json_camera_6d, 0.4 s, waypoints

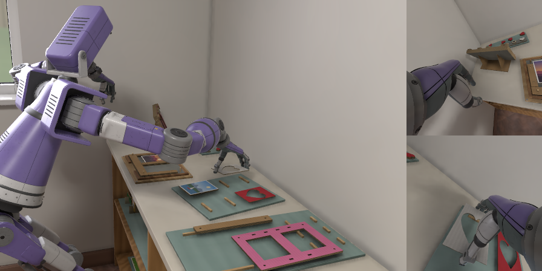R 110 136 1643, -5 94 34, 87 -13 48, 96, tips 15 -23 117, 21 113 120, 4 113 122, -12 114 118. L -451 -164 1904, -4 96 29, -56 22 -80, 20, tips 15 -22 124, 15 -72 125, 7 -44 74, -10 -40 66. Base. Camera 661, 4 -96 -29
{"right": {"position": [0.110, 0.136, 1.643], "rotation": [-0.499, -0.323, 0.804, 0.865, -0.131, 0.484], "gripper": 0.096, "thumb": [0.015, -0.023, 0.117], "index": [0.021, 0.113, 0.120], "middle": [0.004, 0.113, 0.122], "ring": [-0.012, 0.114, 0.118]}, "left": {"position": [-0.451, -0.164, 1.904], "rotation": [0.824, 0.193, -0.532, -0.565, 0.220, -0.795], "gripper": 0.020, "thumb": [0.015, -0.022, 0.124], "index": [0.015, -0.072, 0.125], "middle": [0.007, -0.044, 0.074], "ring": [-0.010, -0.040, 0.066]}, "base": [0.000, 0.000, 0.000]}

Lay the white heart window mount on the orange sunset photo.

{"right": {"position": [0.032, 0.104, 1.687], "rotation": [-0.469, -0.324, 0.822, 0.882, -0.119, 0.456], "gripper": 0.096, "thumb": [0.015, -0.021, 0.118], "index": [0.021, 0.112, 0.120], "middle": [0.004, 0.112, 0.122], "ring": [-0.013, 0.113, 0.118]}, "left": {"position": [-0.451, -0.164, 1.905], "rotation": [0.824, 0.192, -0.532, -0.565, 0.220, -0.795], "gripper": 0.020, "thumb": [0.015, -0.022, 0.124], "index": [0.015, -0.072, 0.125], "middle": [0.007, -0.044, 0.074], "ring": [-0.010, -0.040, 0.065]}, "base": [0.000, 0.000, 0.000]}
